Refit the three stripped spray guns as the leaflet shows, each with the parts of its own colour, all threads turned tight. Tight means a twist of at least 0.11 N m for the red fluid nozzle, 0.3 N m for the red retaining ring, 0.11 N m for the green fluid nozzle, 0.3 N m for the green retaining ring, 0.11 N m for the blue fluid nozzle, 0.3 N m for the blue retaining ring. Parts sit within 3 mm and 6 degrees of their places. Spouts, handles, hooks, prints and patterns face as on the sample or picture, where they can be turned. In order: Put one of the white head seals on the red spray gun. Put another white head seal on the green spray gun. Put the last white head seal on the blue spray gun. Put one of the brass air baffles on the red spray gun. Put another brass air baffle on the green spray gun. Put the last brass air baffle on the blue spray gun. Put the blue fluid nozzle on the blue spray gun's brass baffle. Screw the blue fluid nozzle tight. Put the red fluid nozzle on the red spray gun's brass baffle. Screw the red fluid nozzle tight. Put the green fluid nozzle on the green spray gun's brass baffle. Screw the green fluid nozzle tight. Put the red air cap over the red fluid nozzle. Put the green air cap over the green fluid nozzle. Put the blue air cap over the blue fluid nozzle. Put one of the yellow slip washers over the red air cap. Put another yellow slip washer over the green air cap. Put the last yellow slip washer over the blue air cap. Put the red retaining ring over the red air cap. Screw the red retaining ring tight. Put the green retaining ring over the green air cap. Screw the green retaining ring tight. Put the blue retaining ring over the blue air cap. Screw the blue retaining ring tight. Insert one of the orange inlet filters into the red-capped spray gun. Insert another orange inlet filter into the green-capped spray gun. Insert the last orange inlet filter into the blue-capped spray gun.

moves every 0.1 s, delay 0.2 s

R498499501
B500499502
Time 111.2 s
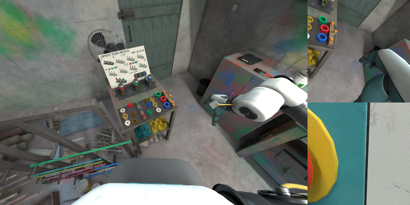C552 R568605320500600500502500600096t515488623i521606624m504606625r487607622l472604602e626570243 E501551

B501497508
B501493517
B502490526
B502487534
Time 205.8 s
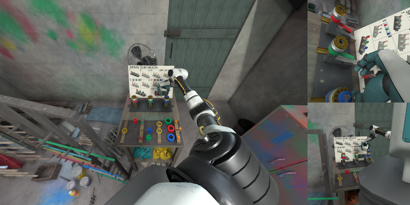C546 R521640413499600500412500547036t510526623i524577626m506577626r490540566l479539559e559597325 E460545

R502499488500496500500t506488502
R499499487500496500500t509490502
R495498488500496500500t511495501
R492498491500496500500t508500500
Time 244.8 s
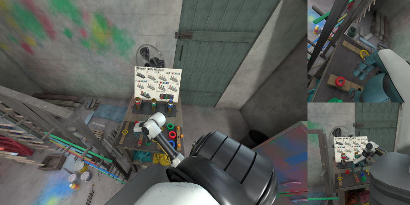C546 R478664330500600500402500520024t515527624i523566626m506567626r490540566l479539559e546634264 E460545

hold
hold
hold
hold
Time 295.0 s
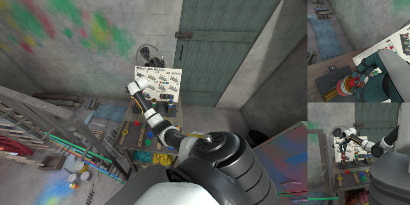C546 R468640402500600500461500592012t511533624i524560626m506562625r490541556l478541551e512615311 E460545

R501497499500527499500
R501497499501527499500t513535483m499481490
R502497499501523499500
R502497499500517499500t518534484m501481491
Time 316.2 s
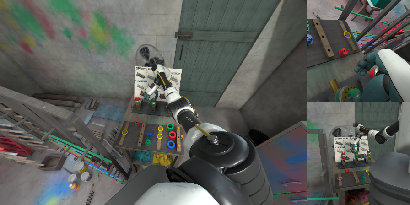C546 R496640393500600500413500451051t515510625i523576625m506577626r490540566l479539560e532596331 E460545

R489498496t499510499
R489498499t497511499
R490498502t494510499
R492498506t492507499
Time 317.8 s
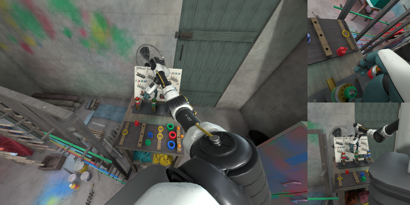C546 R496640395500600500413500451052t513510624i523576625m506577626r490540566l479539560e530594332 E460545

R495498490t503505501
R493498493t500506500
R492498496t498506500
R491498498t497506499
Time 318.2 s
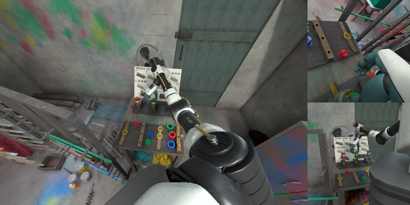C546 R495640392500600500413500451049t520512625i523576625m506577626r490540566l479539560e532597331 E460545

R491498501t495506499
R492498504t493506499
R494497507t491504499
R496498509t488502500
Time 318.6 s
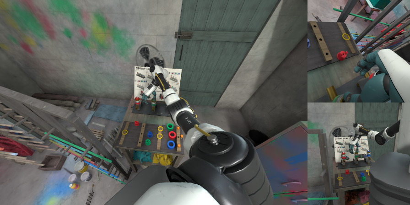C546 R492640393500600499413500451044t524518624i523576625m506577626r490540566l479539560e529596331 E460545

R499498509t486498500
R504498508t488494500
R508499505t493491500
R510498502t497490501
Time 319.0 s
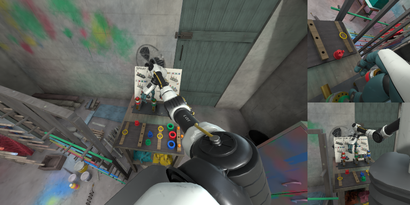C546 R492640396500600500413500451036t511525623i523576625m506577626r490540566l479539560e527592333 E460545

R510498499t501491501
R509498496t504493501
R508498493t507495501
R506498490t509497501
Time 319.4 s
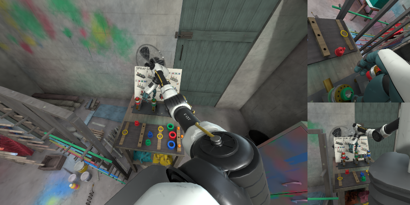C546 R495640397500600500413500451046t506516623i523576625m506577626r490540566l479539560e528591333 E460545

R504498489t510500501
R500498488t509503501
R496498489t508507501
R493498491t504508500
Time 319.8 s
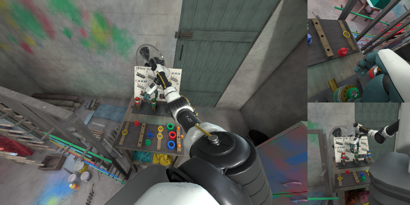C546 R496640394500600500413500451052t515509625i523576625m506577626r490540566l479539560e532595331 E460545

R492498494t501508500
R491498497t498507499
R492498500t496506499
R492498503t494505499
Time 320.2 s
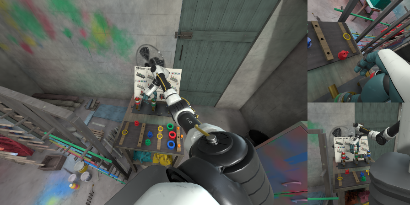C546 R494640392500600500413500451046t522516625i523576625m506577626r490540566l479539560e532597331 E460545

R494498506t492502500
R496498508t491500500
R499498509t490496500
R503499508t492493500
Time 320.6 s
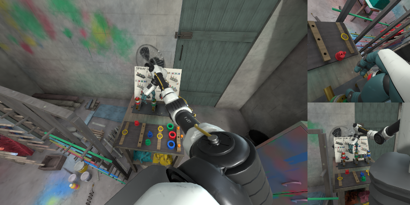C546 R491640394500600500413500451037t519525624i523576625m506577626r490540566l479539560e528595332 E460545

R506499507t494491501
R510498505t496489501
R512498502t499489501
R513498498t502490501
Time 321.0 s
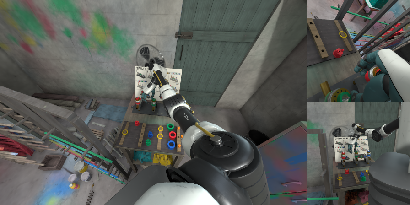C546 R493640397500600500413499451040t509521624i523576625m506577626r490540566l479539560e526590334 E460545

R511498494t505495501
R508498491t506498500
R506498490t505501500
R509498499t504503500
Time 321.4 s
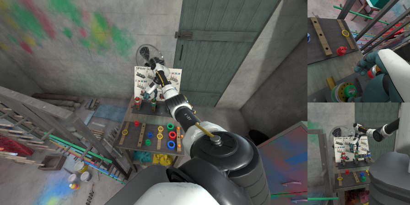C546 R497640396500600500413500451050t512512625i523576625m506577626r490540566l479539560e529592333 E460545

R514498508t502504500
R511497509t500504500
R505498503
R501498499
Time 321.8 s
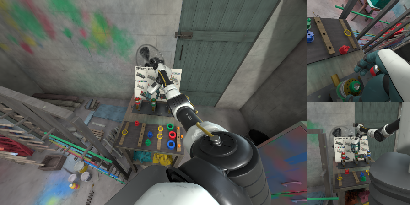C546 R501640398500600500413500451047t516515625i523576625m506577626r490540566l479539560e530589335 E460545

hold
hold
R491497492
R484498486
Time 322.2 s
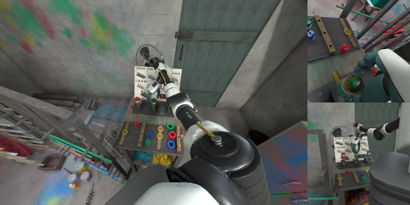C546 R501640398500600500413500451045t515516625i523576625m506577626r490540566l479539560e530589335 E460545

R485498484
R491498486
R494498488t501505500
R493498490t501508500
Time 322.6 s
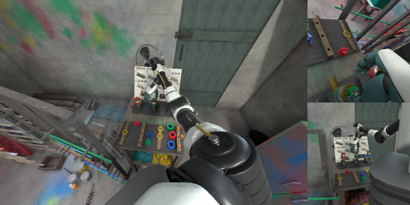C546 R497640394500600500413500451051t514510625i523576625m506577626r490540566l479539560e532595332 E460545

R492498492t500511499
R490498495t499512499
R489498498t497512499
R490498502t495511499
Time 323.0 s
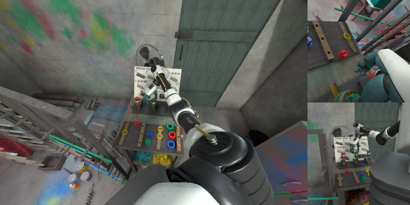C546 R494640392500600500413500451048t519513625i523576625m506577626r490540566l479539560e532598330 E460545

R492498505t493508499
R493498507t490506499
R496498509t488502499
R500499508t494497500
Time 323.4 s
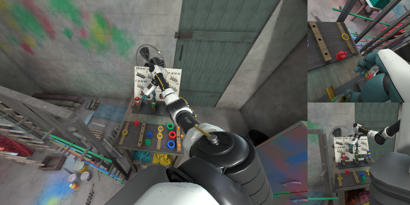C546 R492640394500600500413500451037t516525624i523576625m506577626r490540566l479539560e528596332 E460545

R503498506t497495500
R505498504t500493501
R508497502t502493501
R510498500t503493501
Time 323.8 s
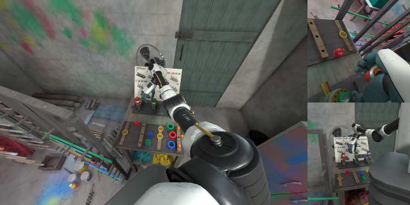C546 R492640396500600500413500451039t510523623i523576625m506577626r490540566l479539560e526591334 E460545

R512498497t505491501
R512499494t506492501
R510499490t509493501
R508499489t510497501
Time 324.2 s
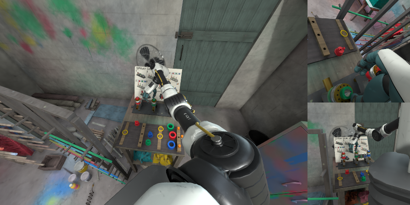C546 R496640397500600500413500451046t509515624i523576625m506577626r490540566l479539560e528591334 E460545

R510499498t507501501
R513498508t502503500
R511498510t498504500
Rt497504500
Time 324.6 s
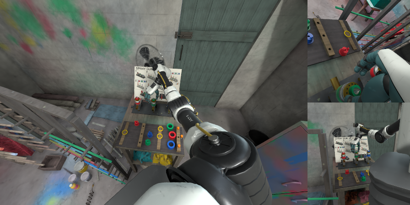C546 R500640397500600500413500451049t519513625i523576625m506577626r490540566l479539560e530591334 E460545

Rt497503500
hold
hold
hold
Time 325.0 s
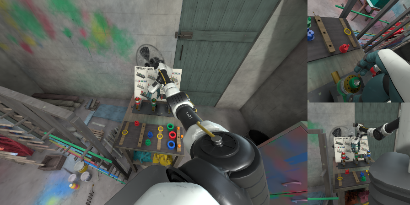C546 R501640398500600500413500451045t515517625i523576625m506577626r490540566l479539560e530589335 E460545

Rt500505500i500495500m500495500
hold
Rt500505500i500495500m500494500
Rt500505500i500495500m500494500
Rt500505500i500495500m500494500
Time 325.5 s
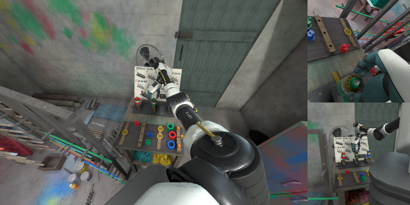C546 R501640398500600500413500451036t515521625i523572625m506573626r490540566l479539560e530589335 E460545

Rt500505500i500495500m500494500
Rt500505500i500495500m500494500
Rt500506500i500495500m500494500
Rt500506500i500495500m500499500
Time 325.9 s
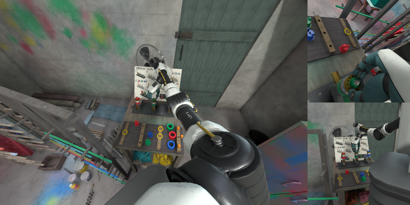C546 R501640398500600500413500451024t515527625i523566626m506565626r490540566l479539560e530589335 E460545

Rt500506499i500494499m500500499
Rt500508498i500496499m500494498
Rt502520493i499491497m499487495r500501498l500500498
Rt503526490i498487495m499485494r500500497l501500497
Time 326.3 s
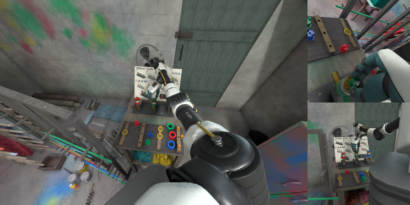C546 R501640398500600500413500451016t515531625i524562626m506564626r490540566l479539560e530589335 E460545

Rr500500497
Rt503525490i497487495m500485494r500500497l501501497
Rr500500497
Rr500500497l500500498
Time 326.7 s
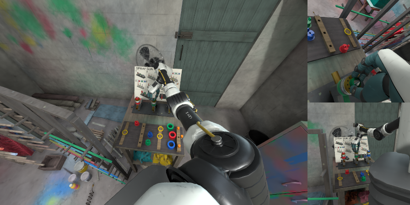C546 R501640398500600500413500451013t515533624i524561625m506562626r490540562l479539556e530589335 E460545

Rr500501497l500500498
hold
Rr500501497l500501498
R500498498500507500500
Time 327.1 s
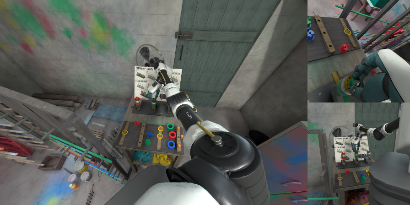C546 R501640398500600500413500451014t515533625i523561625m507562626r490541559l479540553e530589335 E460545

R501498498500518500500
R501498497501527500500t503527489i498486495m498484493r500501499l500501499
R500498497501531500500t504531486i498484494m498482491
R500498498500532500500t505534484i497483493m498481490r499501499
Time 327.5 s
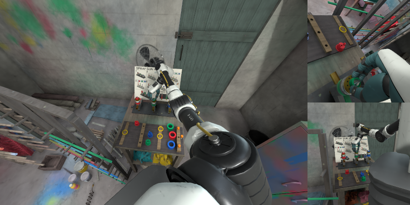C546 R501640398500600500405500469013t515533624i524561625m507562626r490542557l478541552e538596331 E460545

R500498498500532500500t505535483i496482493m499480490r499501499
R499497498500533500500
R499497498500533500500
R500498498500532500500
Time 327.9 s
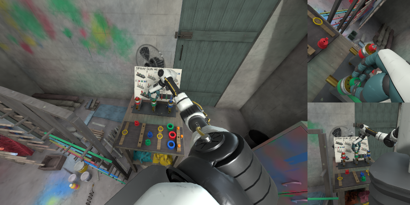C546 R501640398500600500401500511013t514533624i523561625m507562626r490543556l478542551e551603324 E460545

R500498498501532500500
R500498498501532500500
R500498499500532500500
R500497499500532500500t507535483
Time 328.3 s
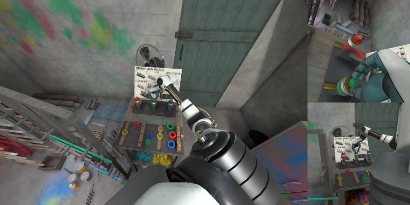C546 R501640398500600500414500551013t514533624i523561625m507562626r490543556l478542551e557608317 E460545

R500497499500532500500
R500497499500532500500
R500497499500532500500
R501497499500533499500
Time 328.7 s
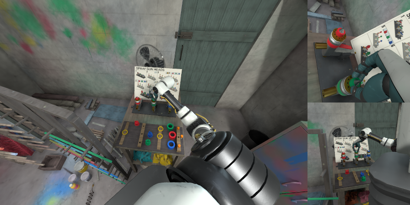C546 R501640398500600500443500582013t514533624i523561625m508562626r490543556l478542551e554614312 E460545

R501497499500532499500
R501497499500532499500
R501497499500532500500t508535483
R501497499501532500500
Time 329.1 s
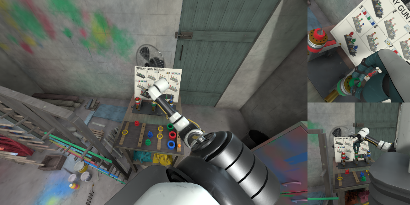C546 R501640398500600500482500598013t514533624i523561625m508562626r490543556l478542551e544619309 E460545

R501497499501533499500
R501497498500532499500
R501497499500532499500
R501497499500528500500
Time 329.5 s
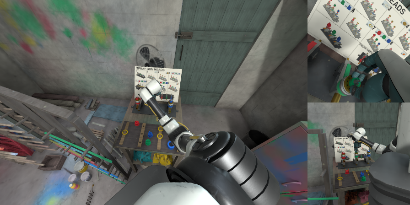C546 R501640398500600500525500597013t516533624i523561626m508562626r490543556l478542551e530621308 E460545

R502497498500520500500
R502497498500514500500
R502497498500511499500
R501497498500511499500
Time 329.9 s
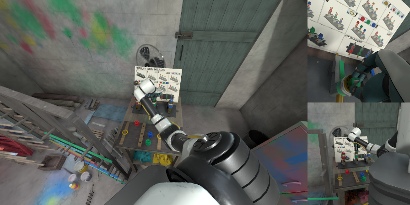C546 R501640398500600500552500585013t516533625i523561626m508562626r490543556l478542551e523619309 E460545

R501497498500510500500
R502497498500510500500
R502497498500511500500
R502497498500511500500
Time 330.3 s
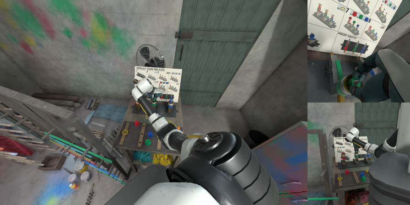C546 R501640398500600500563500577013t516533625i523561626m508561626r490543556l478542551e519618309 E460545

R502497498500511500500
R502497498500510500500
R502497498500511499500
R502497498500511499500
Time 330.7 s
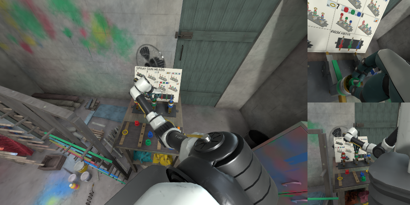C546 R501640398500600500574500567013t516533625i523561626m508561626r490543556l478542551e516616311 E460545

R502497498500511500500
R502497498500510500500
R502497498500510500500
R502497498500511500500
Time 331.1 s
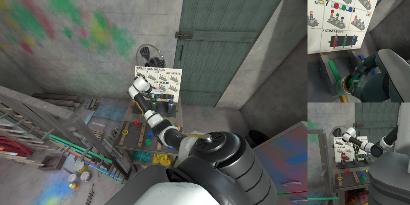C546 R501640398500600500583500556013t516532625i523561626m508561626r490543556l478542551e513614313 E460545

R502497498500511500500
R502497498500515500500
R502497498500522500500
R502497498500522500500
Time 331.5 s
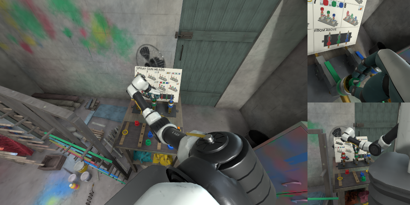C546 R501640398500600500591500542013t516532625i523561625m508561626r490543556l478542551e510611315 E460545

R502497498500514500500
hold
hold
hold
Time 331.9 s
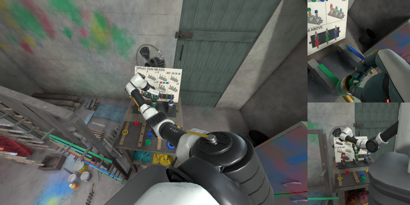C546 R501640398500600500597500523013t516532625i523560625m508561626r490543556l478542551e507606318 E460545

R500498498
hold
hold
hold
R500498498500500500500
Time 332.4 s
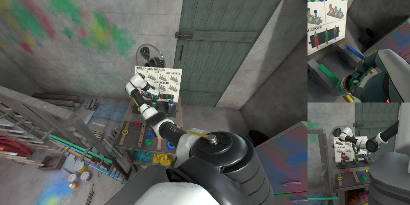C546 R501640398500600500597500523013t516532625i523560625m508561626r490543556l478542551e506606318 E460545

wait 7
Rt506530487i498486495m498483492
R501497498t502512496i499495498m499493497
R502497498t500499500i500501500m500501500
Rt500497500i499503500m500503500
Rt500496500i499505500m500505500
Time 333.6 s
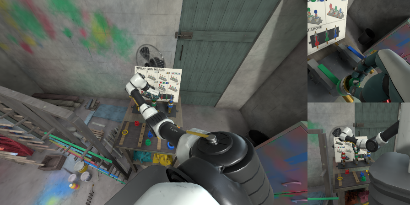C546 R501640398500600500597500523016t516531625i524561626m508562626r490543556l478542551e506606318 E460545

Rt500493499i500509499m500508499r500499502l500499503
Ri500506500m499506500r500498506
Rt500497500i501503500m499503500r500499505l501498506
Rt499500500m499500500
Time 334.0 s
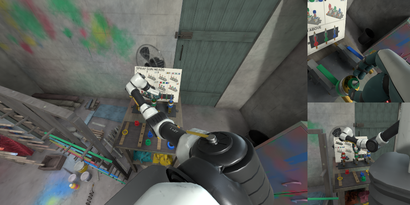C546 R501640398500600500597500523031t515524624i523569625m507569625r490541558l478541553e506606318 E460545

Rr501498503l500500503
Rt500501500r501498503l500500502
Rt500501500r500499503
R500497498r500501503l501499502
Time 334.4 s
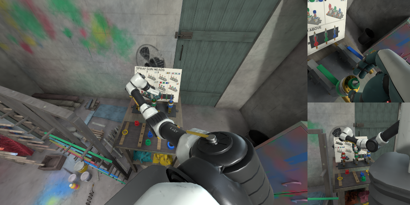C546 R501640398500600500597500523031t515524624i524570625m507570625r490539563l478540558e506606318 E460545

Rr500501501
R500498498499499500500r500501501
R500499499499491500500
R500498499500480500500
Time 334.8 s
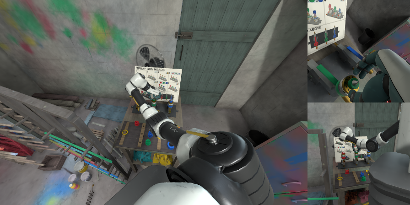C546 R501640398500600500597500524030t515524624i524570625m507570625r490540566l479539560e506606318 E460545

R500498498500468500500
R500498498500460500500
R500498498500456500500
R500498498501455500500
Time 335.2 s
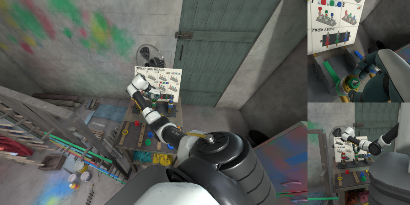C546 R501640398500600499582501557030t515524624i524570625m507570625r490540566l479539560e513613313 E460545

R500498499501456500500
R500498499500456500500
R500498499500456500500
R500498498500456500500
